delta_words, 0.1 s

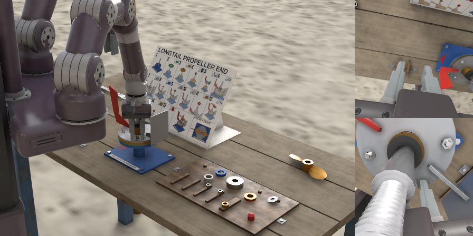R -133 837 1670, 0 100 0, 100 0 4, 22. L -243 638 1973, 0 100 0, 71 0 -71, 30. Base. Camera 945, 0 42 91, 100 0 0

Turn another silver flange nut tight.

R right 4 away 2 ccw 30 L right 0 B500500500
